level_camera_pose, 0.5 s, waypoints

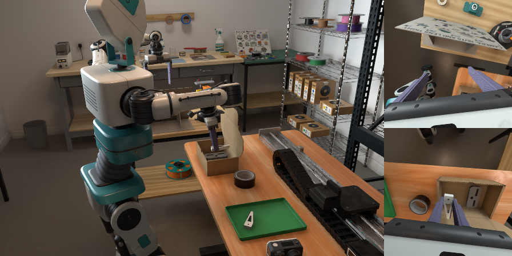R 90 691 1403, 17 99 1, -13 1 99, 27. L -199 474 1773, 0 100 0, 86 0 52, 128. Base. Camera 825, -1 39 92, 100 3 0
R523673601517599501487501599027 L450618693500600500586500552128 B500500500

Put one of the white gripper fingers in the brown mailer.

R521674616517598503480500598000
